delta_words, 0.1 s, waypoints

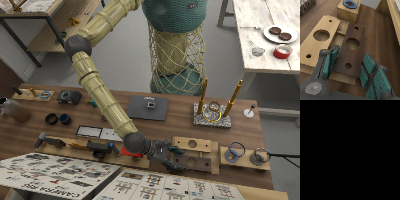R 39 805 236, 73 67 -13, -17 0 -99, 57. Camera 846, -9 81 57, 99 11 0

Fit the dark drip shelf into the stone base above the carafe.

R right 1 up 38 away 4 tipleft 1 close 10
